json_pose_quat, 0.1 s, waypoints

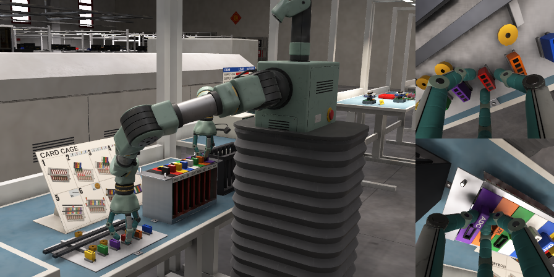R 448 -87 196, 2 4 -100, 4 100 4, 4, tips 0 -18 143, 5 4 144, -4 4 145. L 413 400 26, 0 0 -100, -1 -100 0, 34, tips 0 25 147, 21 -12 147, -22 -12 147. Base. Camera -563 1376 627, 55 -81 -20, -83 -56 2
{"right": {"position": [0.448, -0.087, 0.196], "rotation": [0.012, 0.022, 1.000, 0.018], "gripper": 0.004, "thumb": [0.000, -0.018, 0.143], "index": [0.005, 0.004, 0.144], "middle": [-0.004, 0.004, 0.145]}, "left": {"position": [0.413, 0.400, 0.026], "rotation": [0.001, -1.000, 0.006, -0.001], "gripper": 0.034, "thumb": [0.000, 0.025, 0.147], "index": [0.021, -0.012, 0.147], "middle": [-0.022, -0.012, 0.147]}, "base": [0.000, 0.000, 0.000]}

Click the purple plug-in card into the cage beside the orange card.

{"right": {"position": [0.446, -0.085, 0.180], "rotation": [0.005, 0.007, 1.000, 0.018], "gripper": 0.053, "thumb": [0.000, 0.020, 0.116], "index": [-0.036, -0.021, 0.090], "middle": [0.037, -0.021, 0.089]}, "left": {"position": [0.414, 0.401, 0.025]}}
